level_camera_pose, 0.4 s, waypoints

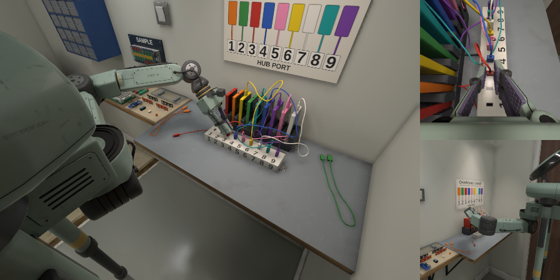R 48 463 591, 53 76 -38, -59 0 -81, 15. Base. Camera 534, -3 66 75, 100 4 0
R512616398553576462441500419015 B500500500

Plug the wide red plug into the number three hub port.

R512616398552576462441500420025
